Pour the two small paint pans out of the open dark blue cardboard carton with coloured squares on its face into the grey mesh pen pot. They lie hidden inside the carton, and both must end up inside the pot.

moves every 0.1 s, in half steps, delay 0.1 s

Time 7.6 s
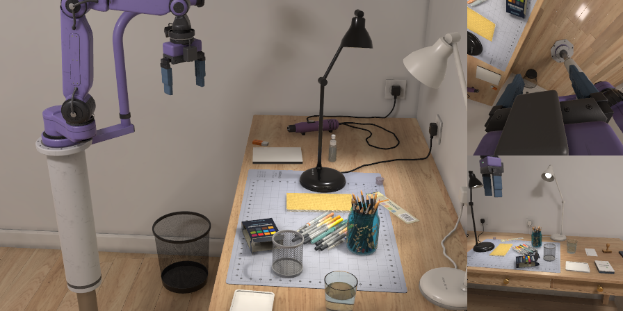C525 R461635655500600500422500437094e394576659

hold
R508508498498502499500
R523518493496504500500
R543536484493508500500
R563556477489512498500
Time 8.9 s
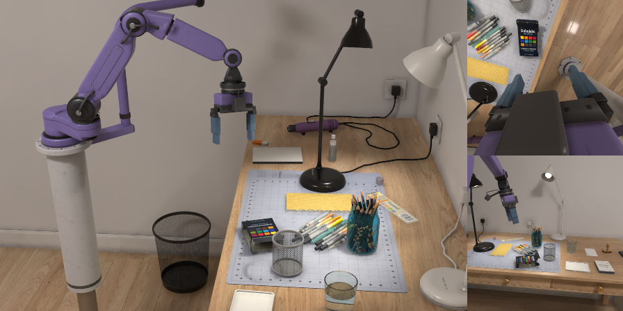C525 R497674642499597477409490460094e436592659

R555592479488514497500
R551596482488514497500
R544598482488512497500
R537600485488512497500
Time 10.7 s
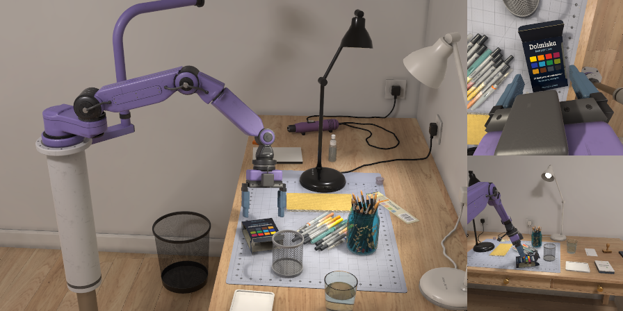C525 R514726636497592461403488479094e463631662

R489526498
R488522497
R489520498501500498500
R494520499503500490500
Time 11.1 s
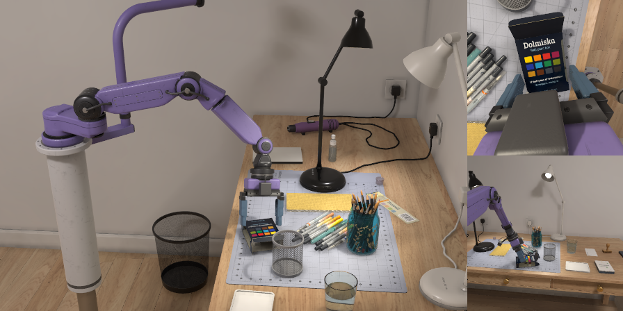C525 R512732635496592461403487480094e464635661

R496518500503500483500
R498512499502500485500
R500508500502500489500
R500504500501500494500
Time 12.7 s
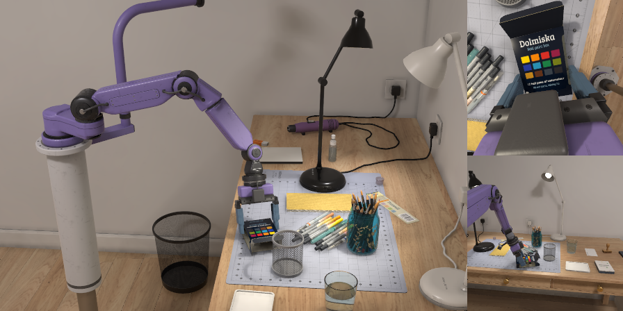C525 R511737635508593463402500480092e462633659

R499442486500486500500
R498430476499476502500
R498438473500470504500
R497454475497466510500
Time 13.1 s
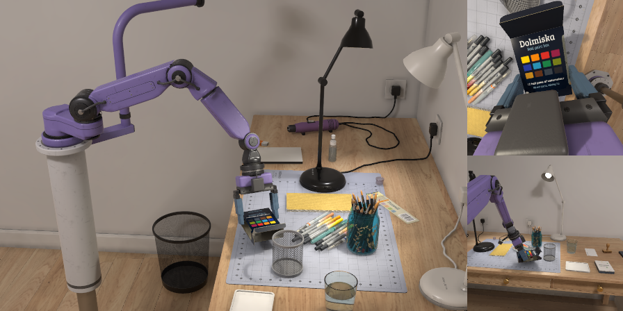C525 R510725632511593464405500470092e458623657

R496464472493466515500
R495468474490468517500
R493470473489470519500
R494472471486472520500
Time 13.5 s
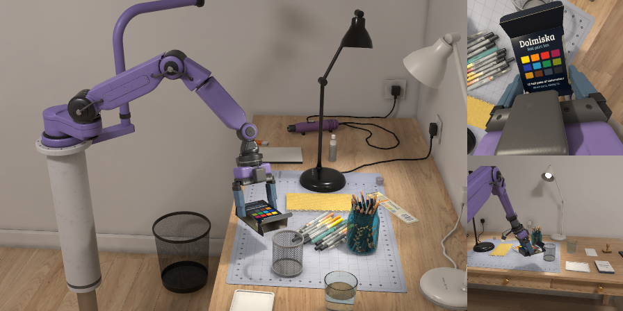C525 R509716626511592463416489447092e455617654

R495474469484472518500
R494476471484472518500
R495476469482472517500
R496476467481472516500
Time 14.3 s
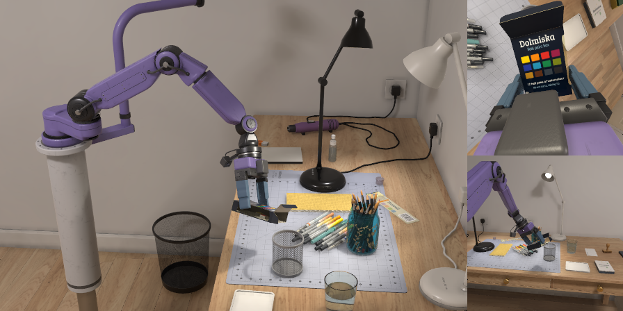C525 R507704611509581442455451425092e452613652

R497482466478472510500e486500489
R499484467479472508500
R498486468477474507500
R500486472475472506500
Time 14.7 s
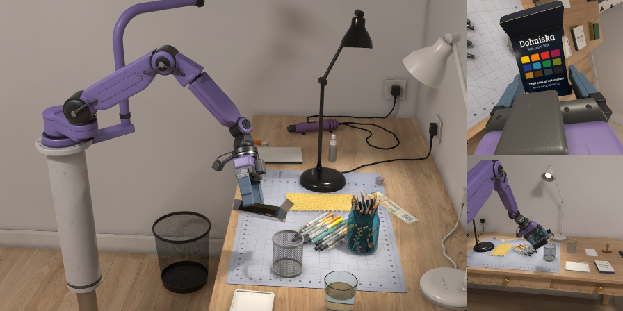C525 R507701604517571432476436427092e449613650

R500488469475472506500
R500490469478472505500
R500492469478472505500
R499496467480474506500
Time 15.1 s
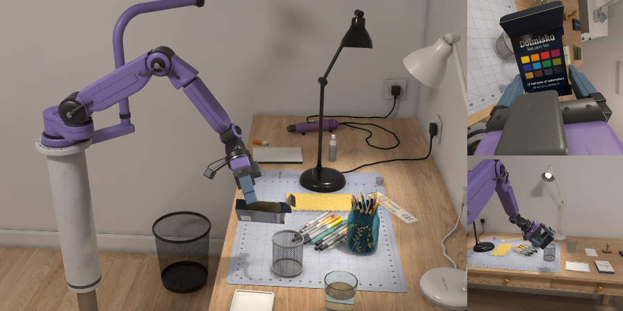C525 R507698598528561426492424435092e447613648

R498500468486480508500
R497504475491488506500
R498504485496494502500
hold
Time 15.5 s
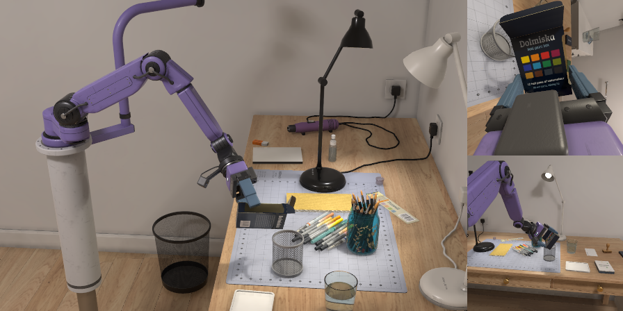C525 R506698591537554424505417444092e445614643

hold
hold
R503496499500500507500
R507492500499500513500
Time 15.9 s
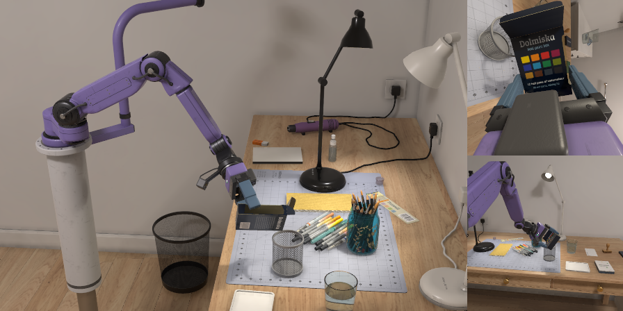C525 R506698591536554424508417444092e445614643

R512490500498500522500
R516490500499500529500
R520490502500500535500
R521492501499500537500
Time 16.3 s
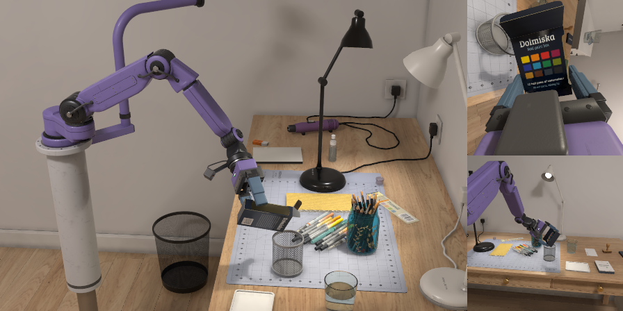C525 R510696591524560424525420445092e449614645

R522492502499500537500
R523492500497500536500
R525490501497500536500
R525490501500500535500
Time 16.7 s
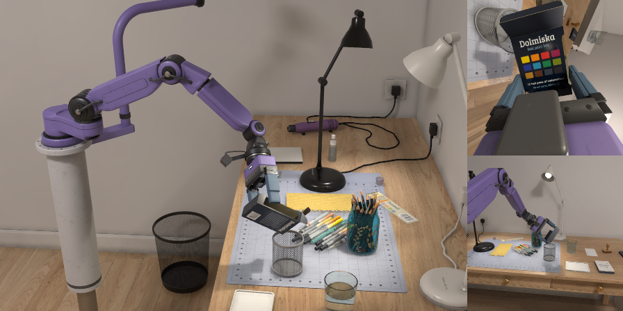C525 R514694591509563423543428446092e455619648

R525490501500498535500
R523492500498498534500
R521494501499500525500
R513496501500500516500
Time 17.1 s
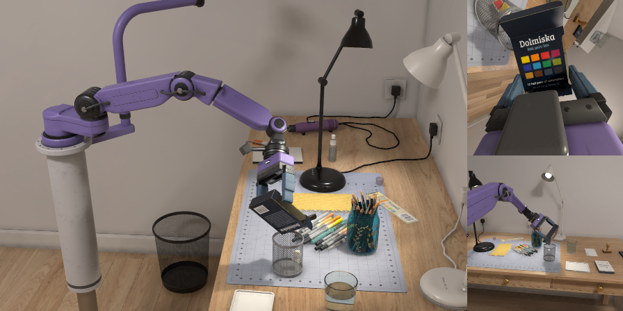C525 R520692591491563423561442446092e463634651

hold
hold
hold
hold
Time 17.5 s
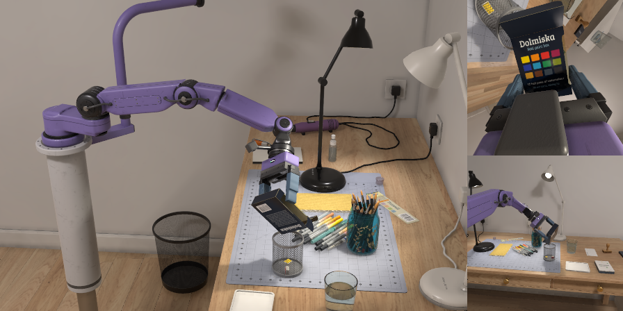C525 R521692591489563423563444446092e464637652

R499496509499502497500
R497492521499508490500
R493492526500514481500
R493496526499520474500
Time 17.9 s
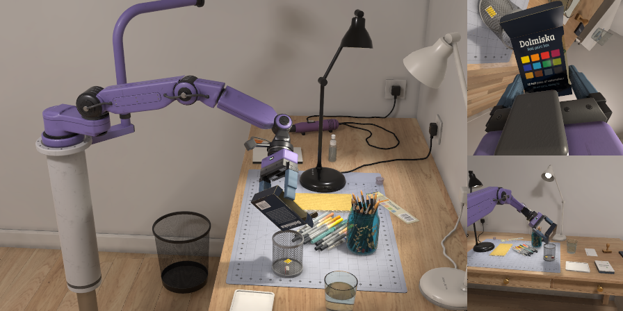C525 R520691594490563423557441444092e464635653

R493498526499526474500
R492500525501528475500
R493502524503530476500
R493502524503530476500
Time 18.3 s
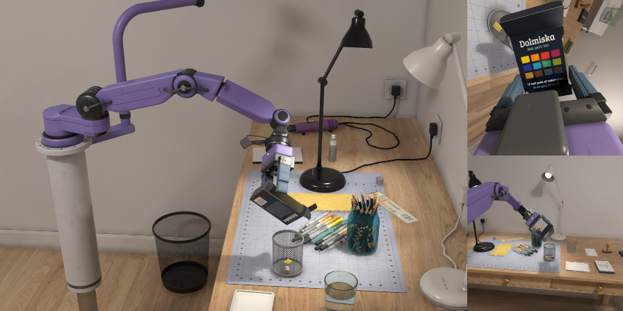C525 R518691601487566426529431433092e464631656

R493504524505530477500
R494504525506530478500
R495506523507528476500
R493508524507528476500
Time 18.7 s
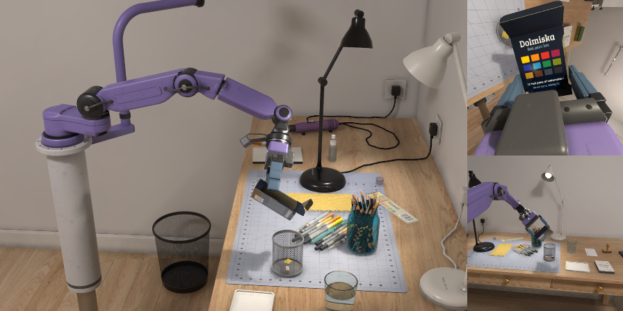C525 R517692606483572433500432427092e464630657

R494508522508528475500
R495508523508526475500
R495510523506526475500
R496510526504526474500
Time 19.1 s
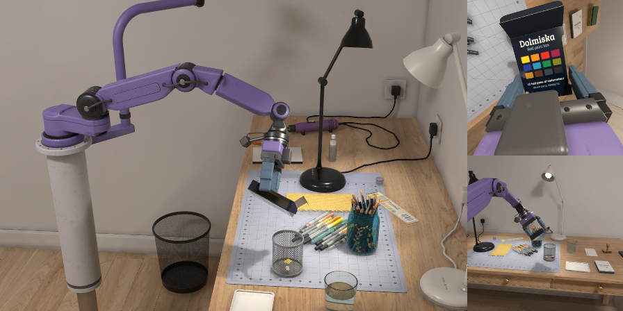C525 R516693610484578439476437426092e463627657

R497510524505526473500
R497512524505526473500
R495514523502526473500
R496516526502526473500
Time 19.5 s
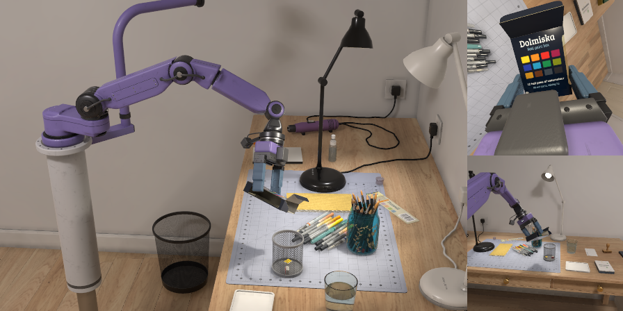C525 R515697617490583445446449433092e460621658

R496518526505526473500
R496522526507528474500
R495524527509528477500
R494526529512528479500
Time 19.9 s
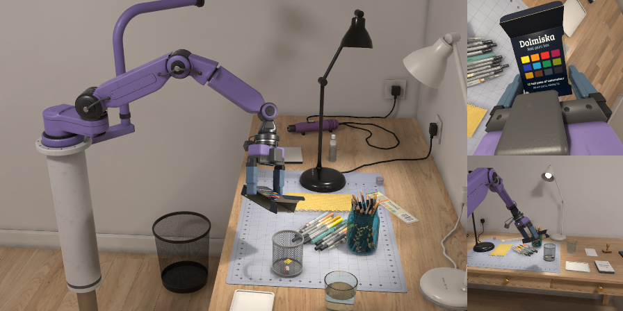C525 R514701623495587451424465445092e459618659

R495528527513528478500
R496532526512528477500
R496536526511528478500
R497540524511528478500
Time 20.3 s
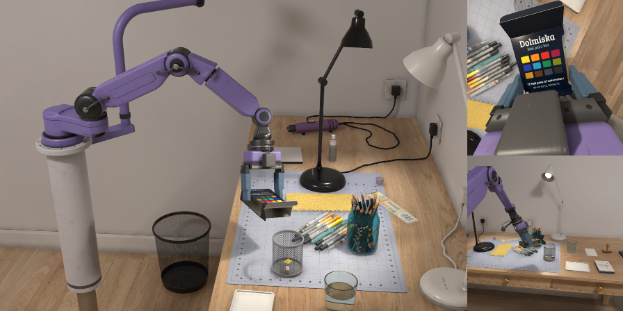C525 R513708628501591459409483461092e458617659

R497552524509528477500
R496566526506526478500
R497582524504518486500
R497588517501510494500
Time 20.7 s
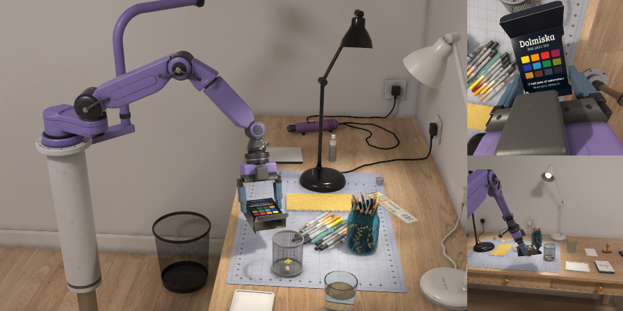C525 R512723634507593463402499478092e461622660

R498574511
R499552506
R499532502
R500518500
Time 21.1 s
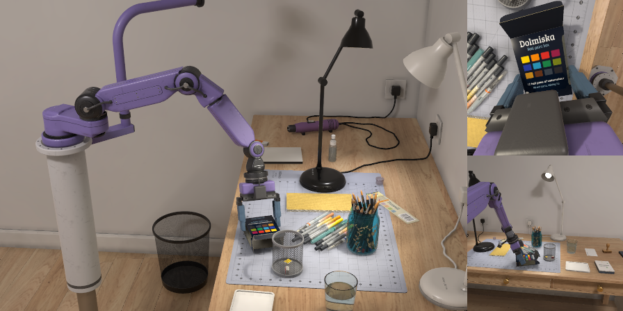C525 R512736635507593463402500480092e464632661

hold
hold
R500500500
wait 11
R500500500500500500497
hold
hold
hold
hold
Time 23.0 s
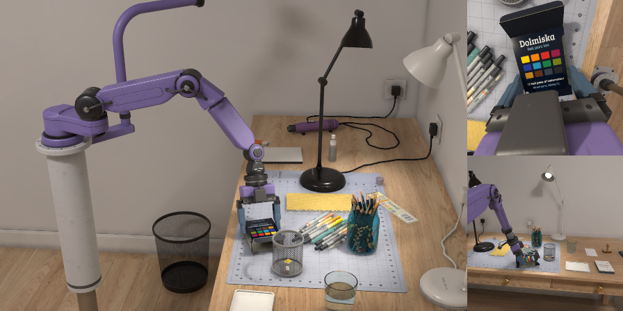C525 R512737635507593463402500480092e464632661

R500500500500500500503
hold
hold
hold
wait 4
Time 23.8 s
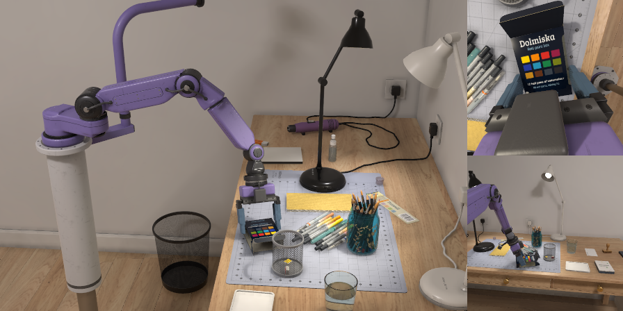C525 R512737635507593463402500480094e464632661

hold
R500488500
R500470500
R497446501
R492428502
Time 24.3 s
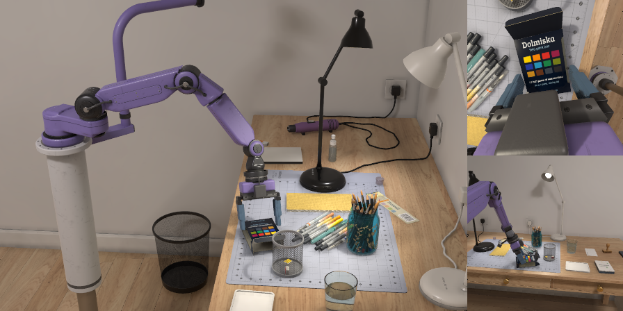C525 R512730635508593463402500479094e462627661

R486418503
R482414506
R473420510
R465430512
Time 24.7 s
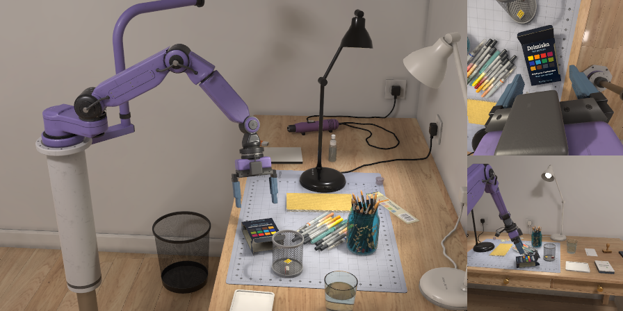C525 R507711637508593463402500480094e455611662

R469452509
R477474507
R487490502
hold
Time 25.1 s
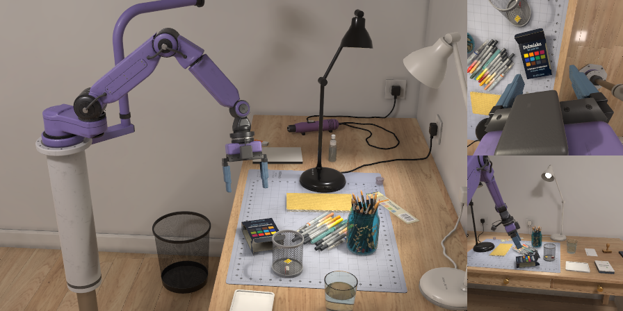C525 R502704638508593463402500480094e450604663

R500500500
hold
hold
hold
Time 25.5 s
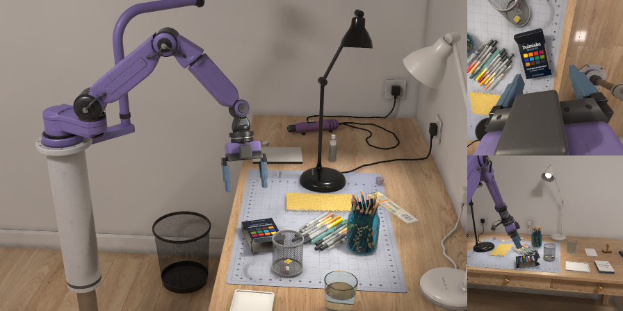C525 R502704638507593463402500480094e450604663

hold
hold
hold
hold
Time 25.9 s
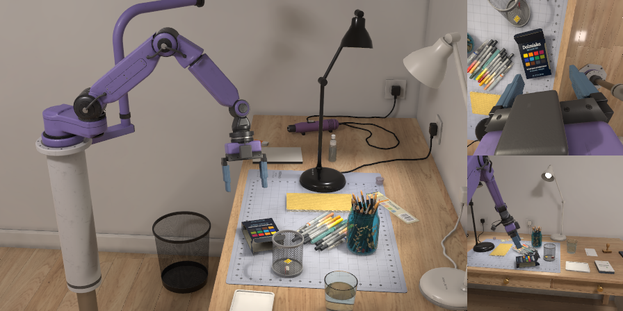C525 R502704638507593463402500480094e450604663

done
